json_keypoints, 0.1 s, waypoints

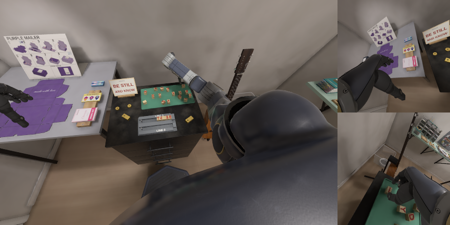R 581 -454 873, 13 -6 -99, -41 -91 0, 17, tips 15 24 124, 15 69 126, 6 44 74, -10 40 66, -21 39 60. L 511 264 1141, 0 0 -100, -100 0 0, 96, tips 15 12 123, 21 -106 124, 4 -106 125, -13 -107 122, -28 -104 102. Base. Head -31 57. Camera 94 -36 1447, 47 -28 -84, -51 -86 0
{"right": {"points": [565.1, -447.2, 991.5, 588.7, -437.2, 872.7, 573.3, -471.0, 872.7], "thumb": [15.2, 24.3, 124.2], "index": [15.4, 69.4, 125.7], "middle": [6.5, 43.5, 73.9], "ring": [-9.7, 40.3, 66.1], "little": [-21.3, 38.7, 59.6]}, "left": {"points": [511.4, 263.7, 1261.3, 453.1, 263.7, 1141.4, 569.1, 263.7, 1141.1], "thumb": [15.1, 12.0, 123.1], "index": [21.1, -105.7, 124.2], "middle": [4.0, -106.2, 125.3], "ring": [-12.5, -106.9, 121.5], "little": [-28.1, -104.4, 102.2]}, "base": [0.0, 0.0, 0.000], "head": [-0.534, 0.996]}

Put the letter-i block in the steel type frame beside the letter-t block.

{"right": {"points": [565.0, -446.2, 974.1, 588.6, -436.0, 855.4, 573.0, -470.3, 855.3], "thumb": [15.3, 23.8, 124.3], "index": [15.3, 69.2, 125.7], "middle": [6.4, 43.6, 74.1], "ring": [-9.7, 40.4, 66.2], "little": [-21.1, 38.7, 59.7]}, "left": {"points": [510.4, 264.2, 1261.7, 452.2, 264.2, 1141.8, 568.2, 264.2, 1141.6]}, "base": [0.0, 0.2, 0.000], "head": [-0.527, 0.993]}
